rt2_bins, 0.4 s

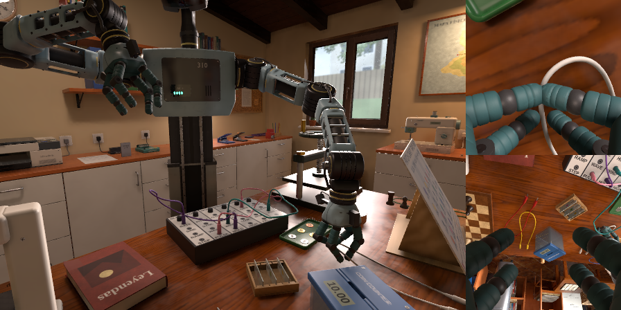R 441 -136 1146, 32 30 -90, -68 73 0, 47, tips 18 -32 131, 19 32 131, -19 32 131, -19 -32 131. L 527 313 783, 0 0 -100, -9 100 0, 0, tips 19 4 110, 19 -7 110, -19 -11 130, -19 11 129. Base. Camera 1022 -64 1135, -96 22 -18, 22 97 -1

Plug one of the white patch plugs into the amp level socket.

0 128 128 128 128 128 128 146 128 128 128 128 128 128 128 128 128 128 128 128 131 126 133 128 128 128 255 128 128 128 128 128 128 128 131 128 128 126 128 128 128 128
